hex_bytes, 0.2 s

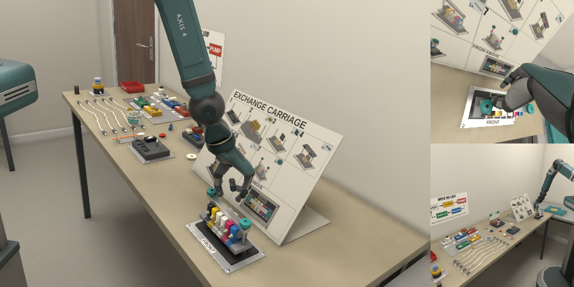R 61 444 667, -22 98 -2, 97 22 10, 14, tips 19 30 122, 15 76 125, 6 43 74. Base. Camera 541, 3 42 91, 100 -7 0

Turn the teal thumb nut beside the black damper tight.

82A78B81B7FF8037EDBEF7A07DA7FC8008008008008008007FE8007FC
